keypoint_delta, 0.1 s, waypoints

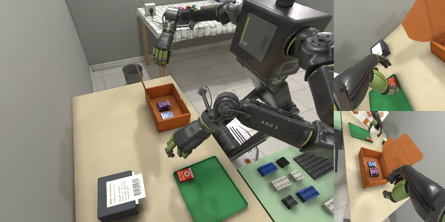R -4 461 765, -5 99 -13, -37 -14 -92, 30, tips 15 24 125, 21 69 125, 4 69 126, -12 70 122, -27 72 109. L 59 522 312, 0 100 0, 95 0 31, 67, tips 15 -6 124, 24 -87 125, 7 -88 125, -10 -41 66, -21 -39 60. Base. Camera 1415, 0 73 69, 100 -1 0

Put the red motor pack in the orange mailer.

R500500500498499496502501503t500500500i500500500r500500500l500501500 L508550451504500502496499499t500501500i500499500m500500500l499500500 B500500501
